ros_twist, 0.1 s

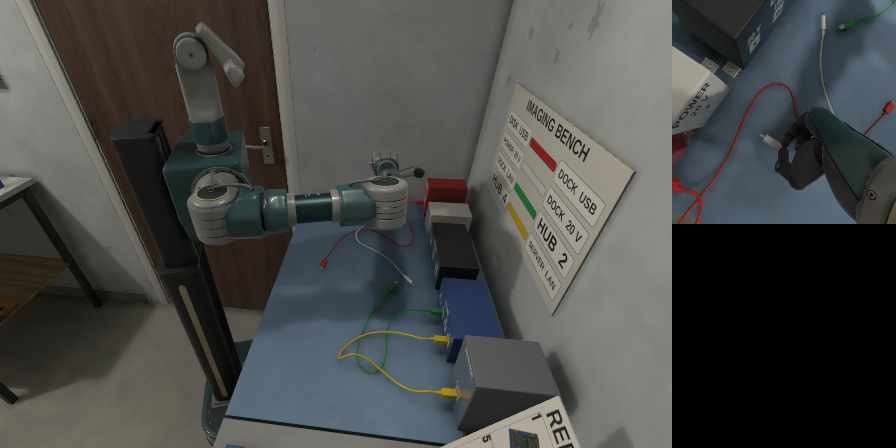R 541 129 858, 24 53 -82, -24 -78 -58, 0, tips 17 38 107, 19 53 109, 7 45 62, -10 44 55, -22 42 50. Base. Camera 198 -751 1509, 14 80 -59, 98 -19 -1

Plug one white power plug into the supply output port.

twist: {linear: {x: 0.027, y: -0.008, z: -0.002}, angular: {x: 0.00, y: 0.00, z: 0.00}}
gripper: {position: 0.001}
thumb: {thumb_x: 0.000, thumb_y: 0.000, thumb_z: 0.000}
index: {index_x: 0.000, index_y: 0.000, index_z: 0.000}
middle: {middle_x: 0.000, middle_y: 0.000, middle_z: 0.000}
ring: {ring_x: 0.000, ring_y: 0.000, ring_z: 0.000}
little: {little_x: 0.000, little_y: 0.000, little_z: 0.000}
cmd_vel: {linear: {x: 0.000, y: 0.000}, angular: {z: 0.00}}
